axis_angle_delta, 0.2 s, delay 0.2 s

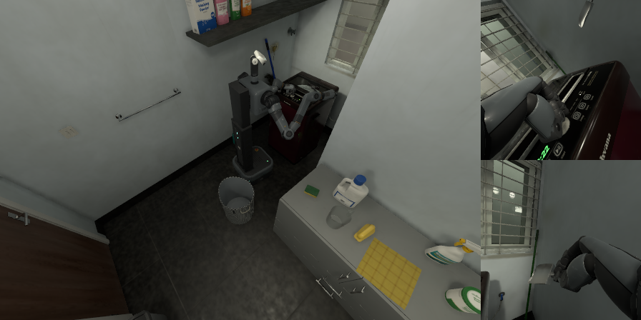R 548 -414 333, 71 16 -68, 62 -60 51, 0, tips 17 37 123, 23 45 120, 6 57 124, -14 42 56. L 520 -10 146, 36 -23 -91, -76 49 -42, 0, tips 23 -43 81, 23 -47 124, 6 -43 75, -13 -40 67. Base. Camera -768 -1211 1301, 27 55 -79, 85 -53 -8

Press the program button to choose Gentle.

right position: -0.1 0.1 0.0; rotation: 0.04 -0.85 0.52 0.1; thumb: 0.7 4.0 -2.3; index: -0.1 -1.2 -0.7; middle: 0.0 -2.8 -2.0
left position: 0.8 -6.7 -1.2; rotation: -0.76 -0.65 0.00 0.5; thumb: 0.0 -0.1 0.0; index: 0.0 0.0 0.0; middle: 0.0 0.0 0.0; ring: 0.0 0.0 0.1
base: 0.0 0.0 0.0
